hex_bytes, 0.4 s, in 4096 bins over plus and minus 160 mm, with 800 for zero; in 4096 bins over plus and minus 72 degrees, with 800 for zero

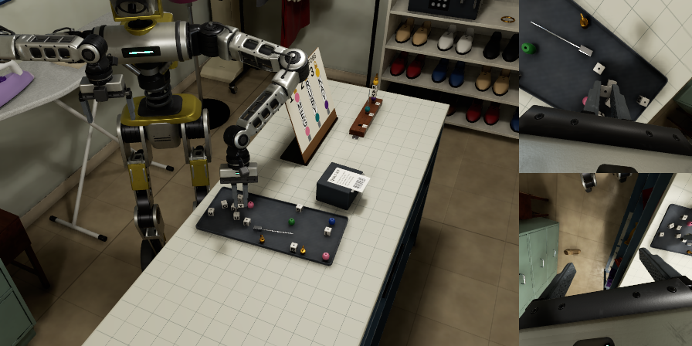R -451 781 1199, 0 100 0, 100 0 6, 110. L -95 1047 1113, 0 96 -30, -100 0 -2, 17. Base. Camera 1113, -2 64 77, 100 4 0

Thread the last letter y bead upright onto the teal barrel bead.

8008008008008008000006A755178B86876564DE5A800800800
